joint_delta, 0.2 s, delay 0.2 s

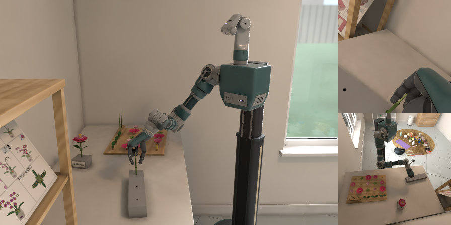R joints 24 27 -25 106 8 -81 58, 594 -170 119, 16 15 -98, 89 -44 8, 9, tips 15 30 124, 15 64 126, 7 43 70, -10 40 61, -22 40 56. Torso joints 758. Base. Camera 1376 856 727, -67 -69 -28, -72 69 0

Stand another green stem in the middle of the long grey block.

R501500500502501497500503t500498500i500501500m500500504r500499503l501500502 B500500500
